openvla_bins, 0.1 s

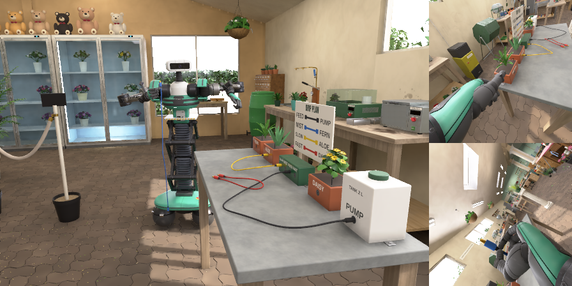R -357 -371 2025, 94 -24 -24, -20 18 -96, 0, tips 17 36 107, 19 52 108, 7 45 62, -11 44 56, -22 42 50. L 133 -240 2198, -21 97 -10, -79 -11 60, 0, tips 65 -96 80, 22 -56 84, 5 -57 88, -12 -53 84, -29 -50 73. Base. Camera 1324, -2 -98 -21

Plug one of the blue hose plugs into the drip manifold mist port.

127 124 127 129 123 127 1 128 128 128 128 128 128 128 128 128 128 128 128 128 128 128 128 128 128 128 128 128 0 128 128 128 128 128 128 128 128 128 128 128 128 128 128 128 128 128 128
